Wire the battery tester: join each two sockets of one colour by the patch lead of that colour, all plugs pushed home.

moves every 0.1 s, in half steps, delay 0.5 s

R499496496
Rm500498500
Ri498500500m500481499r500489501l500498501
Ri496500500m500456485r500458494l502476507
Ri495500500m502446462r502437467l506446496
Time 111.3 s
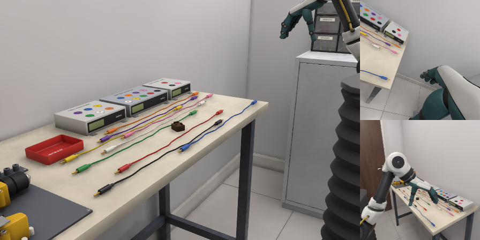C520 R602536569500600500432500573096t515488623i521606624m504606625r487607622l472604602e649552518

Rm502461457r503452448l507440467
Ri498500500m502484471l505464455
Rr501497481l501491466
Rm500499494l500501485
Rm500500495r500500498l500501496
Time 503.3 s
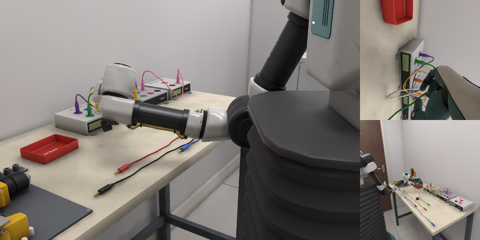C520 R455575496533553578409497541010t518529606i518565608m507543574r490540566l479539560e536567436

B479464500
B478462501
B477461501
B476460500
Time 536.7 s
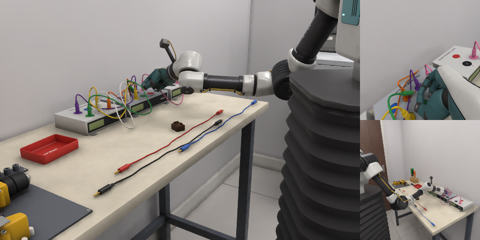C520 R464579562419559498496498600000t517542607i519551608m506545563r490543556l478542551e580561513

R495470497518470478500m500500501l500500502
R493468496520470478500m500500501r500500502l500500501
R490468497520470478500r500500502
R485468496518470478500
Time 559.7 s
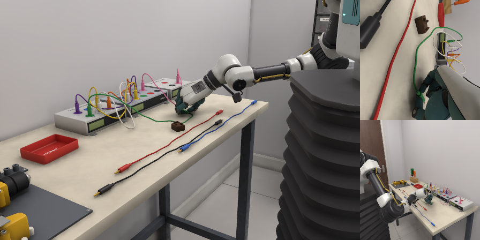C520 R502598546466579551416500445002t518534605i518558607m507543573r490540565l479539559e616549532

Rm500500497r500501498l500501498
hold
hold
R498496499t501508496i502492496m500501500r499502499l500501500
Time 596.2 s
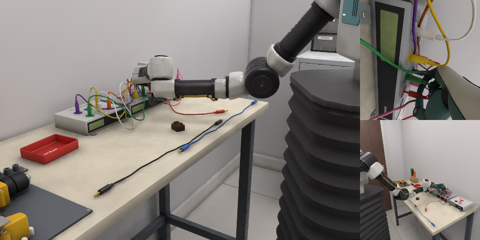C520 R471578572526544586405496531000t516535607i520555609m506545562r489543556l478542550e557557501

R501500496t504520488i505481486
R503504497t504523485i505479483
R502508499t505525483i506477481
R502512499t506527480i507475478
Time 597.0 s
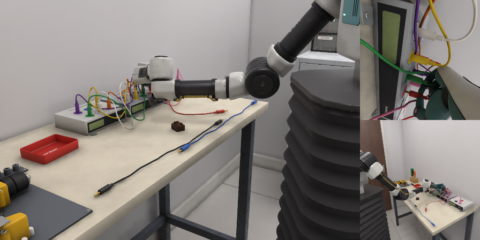C520 R471578572526544586405496531000t516536607i518555609m506545562r489543556l478542550e557557501

R503522497
hold
hold
R502518499
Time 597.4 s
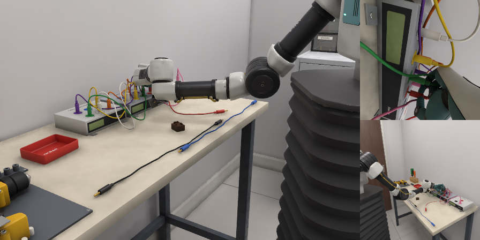C520 R471580572526544586405496531000t515537606i518556609m506545562r489543556l478542550e557557501

hold
hold
hold
R502510499t509526480
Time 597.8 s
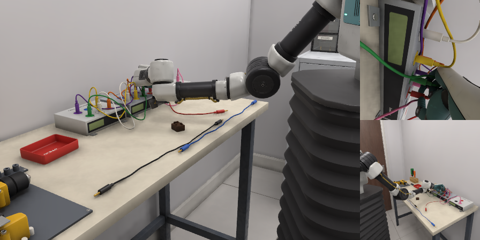C520 R471580572525544586405495531000t513537606i518556609m506545562r489543556l478542550e557557501

R501504498501500498500t508519488i505480485m500500503r500498502l500499501
R500500500t506506496i502494494m500499508r501496505l501498505
R500498500t505497500i500504498m500500508r500499506l501498506
R502492501500500500500t504496500i499506499m500500505r500499505
R502486501t504497501i499506500m500500505
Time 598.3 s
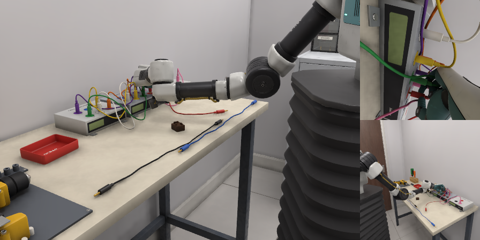C520 R471580572525544586405495531000t513537606i518556609m506545562r489543556l478542550e557557501

R501480502t502498501i499503501m500500502r500500502l500500502
R502478501m500500502r500500502
R502476501i500499500m500500501r500500502l500500502
R502478501r500500502
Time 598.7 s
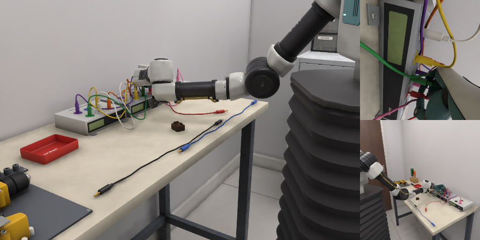C520 R471580572526544586405496531001t516535606i519558607m507544570r490541561l479540556e557557501

Rt499500500
R502492499t499501500l501499501
R502496499501500498500
hold
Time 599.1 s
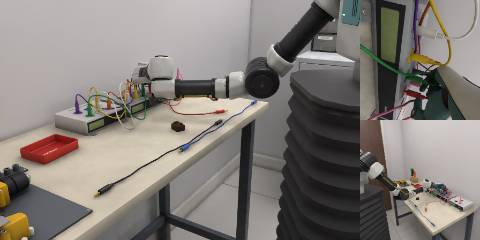C520 R471578573525544586405495530006t519532607i518562608m507544573r490540564l478540558e557557502

hold
hold
R503494497499500502500t500504500i501495500
hold
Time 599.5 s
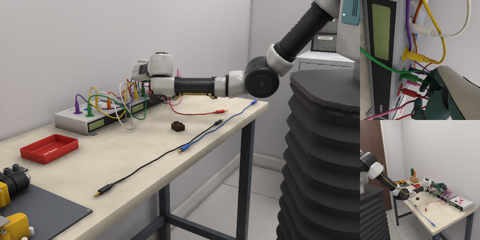C520 R471576573526544586405496531006t518532607i518561608m507544574r490540566l479539560e557556502

Ri500495500
R503496497500502500500t499498499i500495500
R503498497i500495500
R501502496i500499500
R503506497t500503499i500498498l500500499
R503510495t501506498i501496497m500500497r500500497l500500498
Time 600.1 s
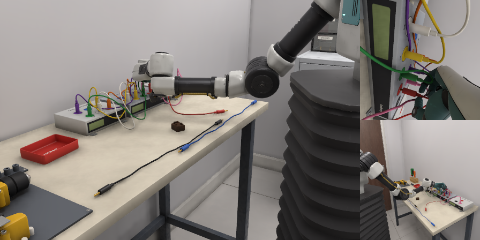C520 R471576573526544586405496531001t518535607i519558608m507544574r490540566l479539560e558557502

R505514495498500499500t501507498i501494497l501500497
R505518495m500500497r500500497
R505522497t501506498m500500497r500500497l501501497
R504528499499500498500m500500497r500500497
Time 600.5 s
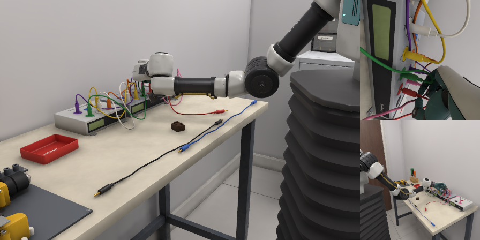C520 R471576573526544586405496531001t517533606i519554608m507544574r490540566l479539560e557557502

R507532498m500500497r500500497l500500498
R509534498497500495500m500500497r500501497l500500498
R507530498
R504524499m500500497r500501498l500501498
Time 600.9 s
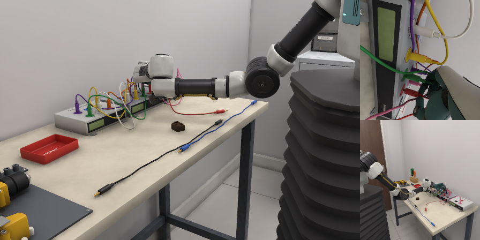C520 R472577573526544586405495531000t516536606i519553607m507544571r490540563l479539557e557557501

R502506499501500498500
R502492499502500501500
R502490499m500501498r500501498l500501499
hold
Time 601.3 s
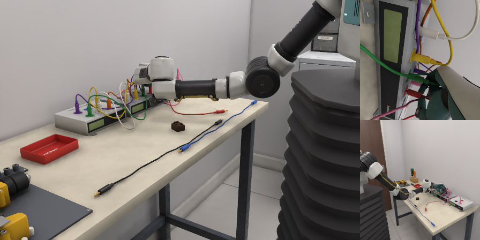C520 R472579572526545586405496531000t512536605i519555609m507544567r490540559l479540554e557557501

hold
hold
hold
Rt503505498i501494496m500500501r499501500
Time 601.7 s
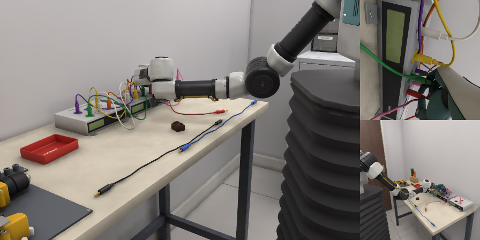C520 R472580573526545585405496531000t513536605i519555609m507544564r490541558l479540552e557557501

Rt502501500i500500498m500499505r499500503l500500502
Rt502496501i499507499m499501507r500498508l501498507
Rt502493502i499509499m499499509r500499506l500499505
Rt502493502i499509500l500499502
Rt501497500i499504500m500499504r500500502l500500502
R501494498i500501500r500500502
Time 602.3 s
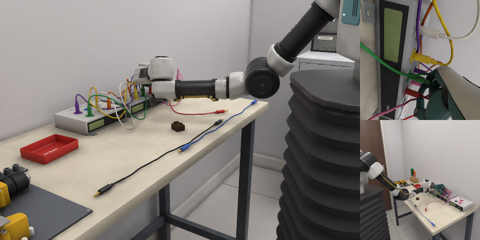C520 R472579573526544586405496531000t515536606i519555609m507545563r490542556l478541551e558557501

Rr500500502
Rr500500502l501500501
hold
R502488494r500499501
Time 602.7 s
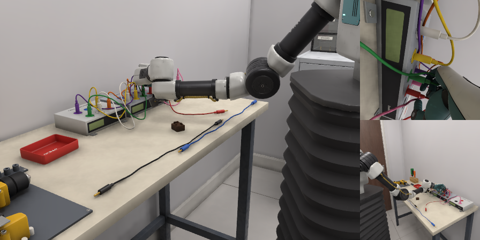C520 R472579573526545586405496531011t517529607i518565608m506544573r490541563l478540557e558557501

R503474488l500499501
R512460476498506501500
R526452465492516506500
R549454457489526510500
R573468451487530511500
R590486449487530509500
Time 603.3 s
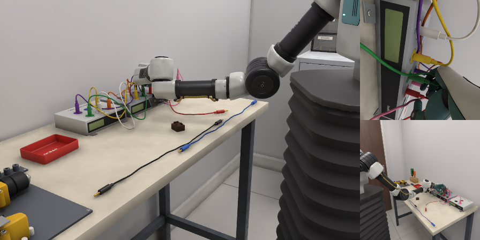C520 R472579572526544586405496531011t518529607i518565608m506544574r490541566l479540559e558557501

R598500451485530509500
R602512457487532509500
R601520461487532509500
R603526463487532509500
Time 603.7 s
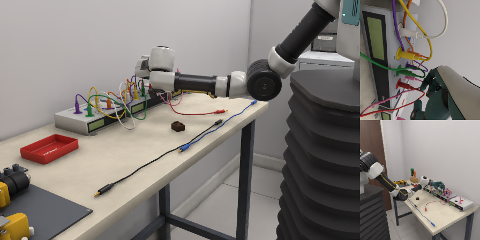C520 R476571567532549581408494540011t518529607i518565608m506544574r490540566l478539560e559558499

R602528465485530509500
R600530466485530509500
R595530471487530509500
R583528475487532509500
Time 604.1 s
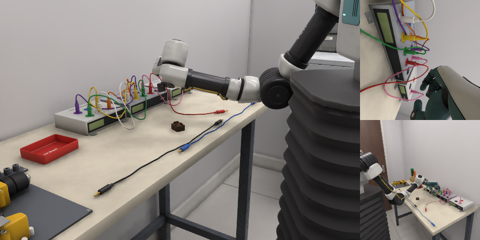C520 R495571557543559569418493557011t518529607i518565608m506544574r490540566l478539560e568564496

R572526480487532509500
R556520484487530509500
R544514489487530509500
R527508493490524508500
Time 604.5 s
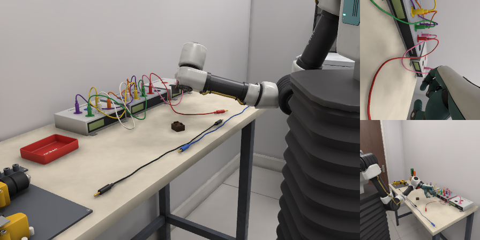C520 R514577550551568553432494573011t518529607i518565608m506544574r490540566l478539560e581568495

R513502497
hold
hold
hold
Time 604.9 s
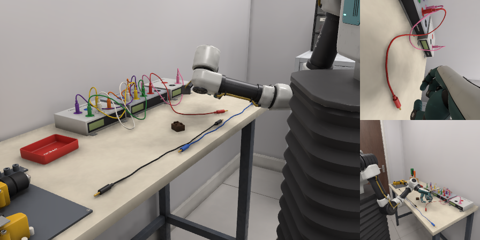C520 R529583545555575536449497586011t518529607i518565608m506544574r490540566l478539560e590570496

hold
R499498498
hold
R499498498
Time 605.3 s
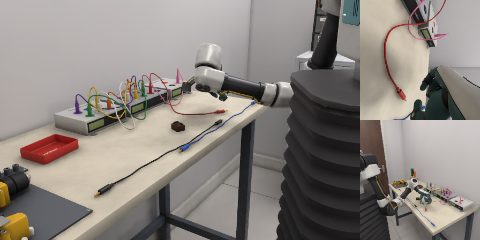C520 R533585544556579526458500591011t518529607i518565608m506544574r490540566l478539560e591569498

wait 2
R500514500498502499500
R500530500
R502544501500504500500
R502546499
R502540499
R501532496
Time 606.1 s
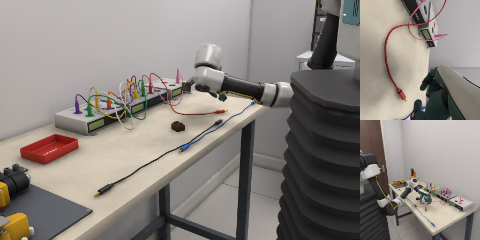C520 R533585544556579526458500591011t518529607i518565608m506544574r490540566l478539560e591569498

R501520498
R501512498
hold
R501500498
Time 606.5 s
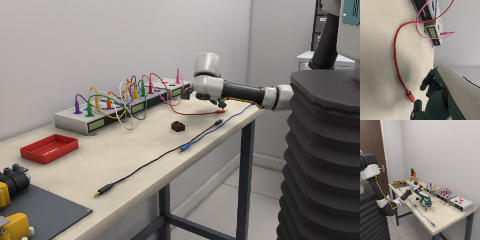C520 R533592545557579525460500592011t518529607i518565608m506544574r490540566l478539560e592570497

Ri500499500
R501500498498500499500
Rt500501500
hold
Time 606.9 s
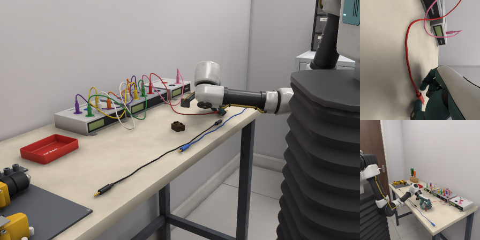C520 R533598544557579525460500592011t518529607i518565608m506544574r490540566l478539560e593570496

hold
R501498498t500505500i500495500
R501496498
hold
Ri500495500
hold
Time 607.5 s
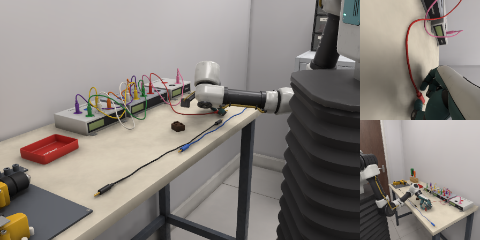C520 R533598544556579524460501592010t517529606i518565607m506544574r490540566l478539560e593570496

Rt500497500i500495500
Rt500499499i500499499
Rt501502498i501498498m500500498r500501498l500501498
Ri501498498m500500497r500500497l501500497
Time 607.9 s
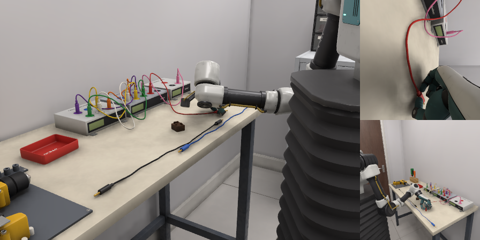C520 R533598544557579524460501592003t517534606i518561608m506544574r490540566l478539560e593570496

Rt500502500i500498500m500500497r500500497l501500497
Rm500500497r500500497l501500497
R498492499t500503499i500496499m500500497
R498482501t501506497i501494497m500500497r500500497l500501498
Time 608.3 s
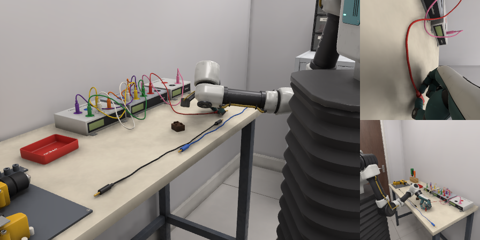C520 R533598544557579524460501592003t517533606i518558607m506544574r490540566l478539560e593570496

R494468509t501508496i502493496m500500497l500501498
R485456517t501509496i502491496m500500497r500500497l500501498
R476448527m500500497l500501498
R467444537r500501498l500501498
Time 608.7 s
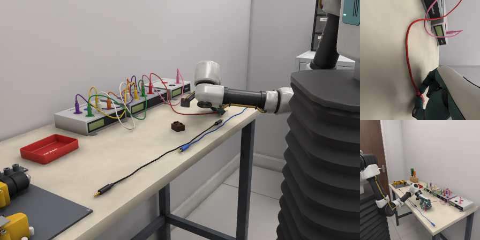C520 R533598544557579524460501592001t517534606i518557608m506544570r490540562l479539556e593570496

R462440548498500508500i501492495m500501498r500501498l500501498
R458436557492502523500
R457436561489502534500
R458438563487502540500r500501499
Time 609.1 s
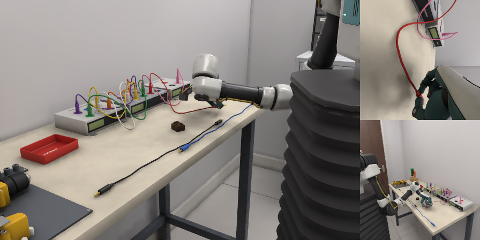C520 R531592547557579524460501592001t518534606i520556608m506544566r490540559l479540553e591569499

R458442563485502540500
R456444565485502542500t501510495i500491494m500500499r499502499
R453448566485504540500t502512494i501489493
R451450568485504540500t502514493i502487492
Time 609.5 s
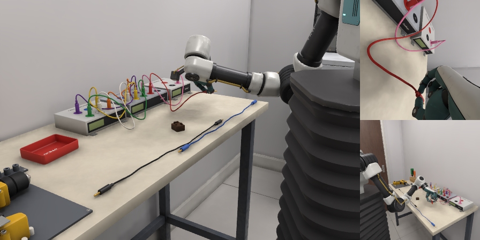C520 R523581557549584521460500592001t518534606i520556608m506545563r490541557l478542551e584564509

R451454568485502542500t502516491i503486491
R452458570487502542500t502518490i503484489
R452462572487502542500t502520488i503483487
R450466572485502542500
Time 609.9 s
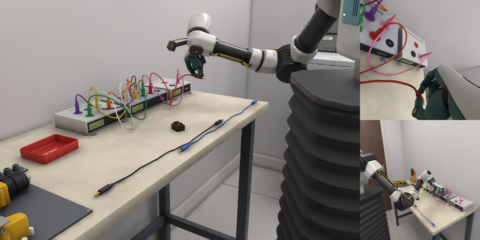C520 R513571570525596512462499593002t518534606i518556608m506545563r490542556l478542551e586552529

R448472573485502540500
R447478575487502540500
R447490575487502540500
R447502575487502542500
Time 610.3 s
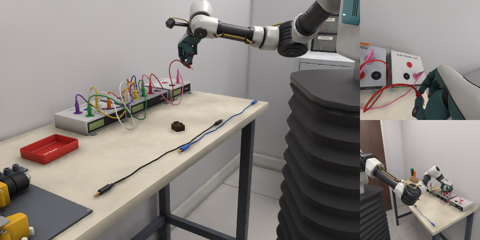C520 R503563583499600502465498593001t518534607i518556608m506545562r490543556l478542551e591535545

R453520568487504542500
R460536558487504540500
R473550540487502540500
R483554525487502540500
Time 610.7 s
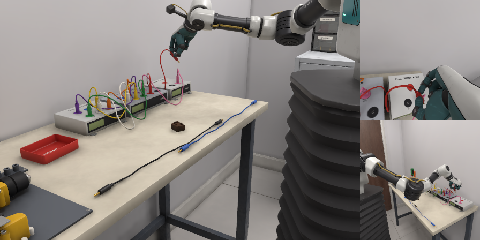C520 R492558598473596492466498594001t517535607i519556608m506545562r490543556l478542551e590527550

R495552511487502540500
R501546502487504540500
R506530500489504532500t502515491i502486491
Rt502511494i502490494m500501499r500501499l500501499
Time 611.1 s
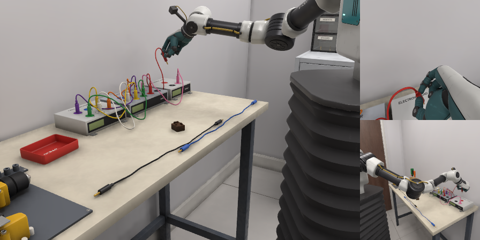C520 R482561611448584484469499595001t517535607i519557608m506545562r490543556l478542551e582529547

R503500497t502509495i501491495
hold
R502496494500500500500i499491494m500500501
hold
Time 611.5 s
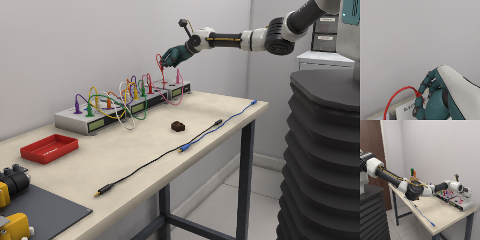C520 R479571614427565478471500596001t517535607i519556608m506545562r490543556l478542551e581533545

hold
hold
R504502493
R506508491501500502500
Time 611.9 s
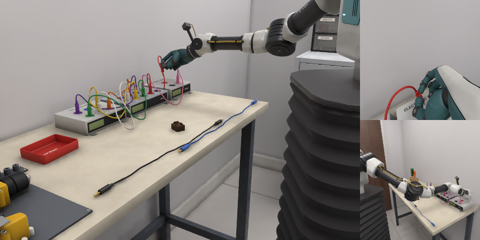C520 R480572614424561477471500596002t518535607i519556608m506546562r490544555l478543550e582534544

R509512490
R509512490
R509512488499500502500
R509514488
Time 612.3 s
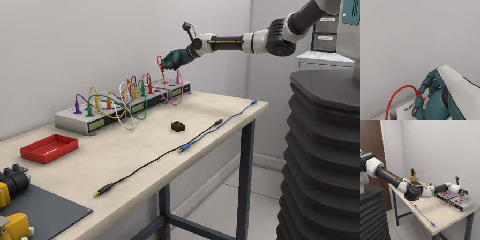C520 R480572614424561477471500596002t518534607i519556608m506546562r490544555l478543550e582534544

R507512489499500502500
R504510493
R502508494501500502500
R501506496
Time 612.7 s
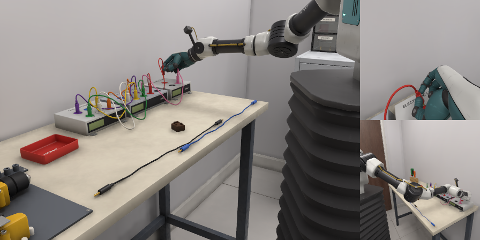C520 R481575613423560477471499596002t518534607i519556608m506546562r490544555l478543550e583535544

R501506496t500512494i502490494r500500501l501499501
R503506495t501513493i503489493
Rt501515492i503487492
Rt501517490i503485491
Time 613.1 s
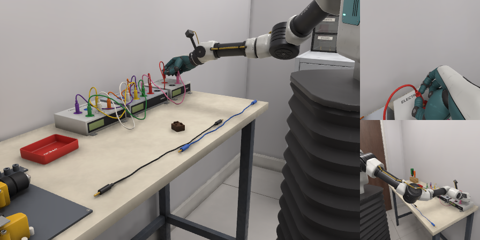C520 R482578612423559477471499596002t518534607i519556608m506546562r490544555l478543550e584536543

Rt502519489i504484490
Rt502521487i504482488
hold
Rt503527481i506477482
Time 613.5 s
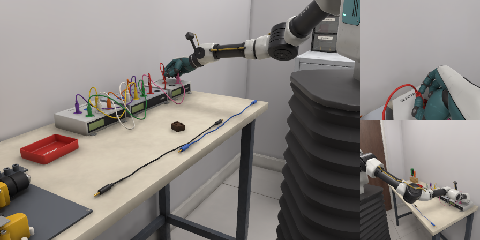C520 R482580612422559478471498596002t518534607i519556608m506546562r490543556l478542551e583537542

Rt503528479i506476480
R502500494t503529479i506475480
R502504494498498499500i506475479
R502506494
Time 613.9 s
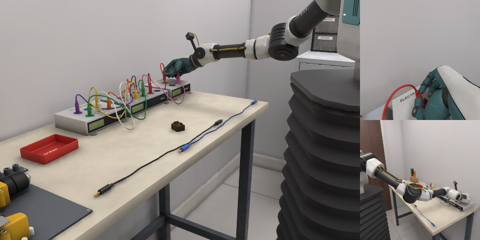C520 R482580612422559478471498596002t518534607i519556608m506546562r490543556l478542551e583537542

R502506494t504529477
R503508495
R503508495
R502508494
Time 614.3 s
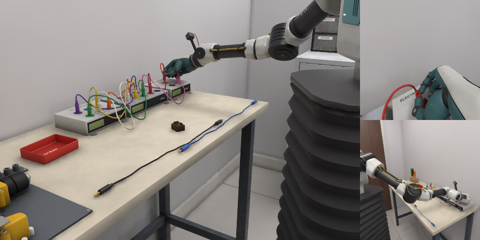C520 R482580612422559478471498596001t518535607i519556608m506546563r490543556l478542551e583537542

hold
R502506494
hold
hold
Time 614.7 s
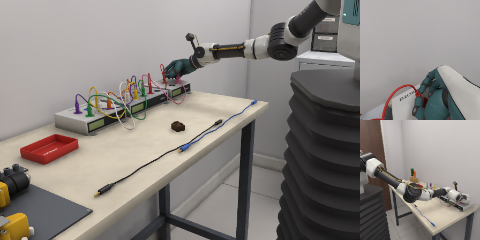C520 R482581612423559477471499596001t518535607i519557608m506546563r490543556l478542551e582537542

R502502494t503527480i505476481m500499501r500499500
R502498494500500500500t501517489i503486490m500499505r500499502l501498502
R502496494t499503497i500499497m500498508r500499505l500499504
R500494494t499498499i499505499m500500506r500498506l500499505
R500486494m500500503r500499504l500499504
